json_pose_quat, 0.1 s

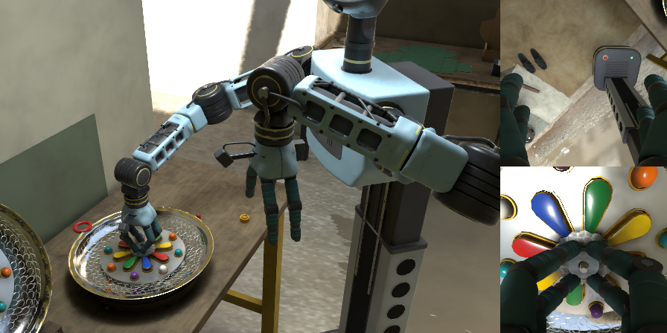R 564 -104 92, 0 0 -100, 87 -49 0, 4, tips 19 -10 130, 19 10 130, -19 11 130, -19 -11 130. L 353 325 457, 0 0 -100, 0 -100 0, 112, tips 19 66 131, 19 -66 131, -19 -66 131, -19 66 131. Base. Camera 567 944 919, -24 -83 -50, -96 27 1
{"right": {"position": [0.564, -0.104, 0.092], "rotation": [0.000, 0.862, 0.506, 0.000], "gripper": 0.004, "thumb": [0.019, -0.010, 0.130], "index": [0.019, 0.010, 0.130], "middle": [-0.019, 0.011, 0.130], "ring": [-0.019, -0.011, 0.130]}, "left": {"position": [0.353, 0.325, 0.457], "rotation": [0.001, 1.000, 0.000, -0.001], "gripper": 0.112, "thumb": [0.019, 0.066, 0.131], "index": [0.019, -0.066, 0.131], "middle": [-0.019, -0.066, 0.131], "ring": [-0.019, 0.066, 0.131]}, "base": [0.000, 0.000, 0.000]}

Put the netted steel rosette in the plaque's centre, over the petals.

{"right": {"position": [0.564, -0.104, 0.091], "gripper": 0.001, "thumb": [0.019, -0.010, 0.129], "index": [0.019, 0.009, 0.129], "middle": [-0.019, 0.009, 0.129], "ring": [-0.019, -0.009, 0.129]}, "left": {"rotation": [0.000, 1.000, 0.000, -0.001]}}
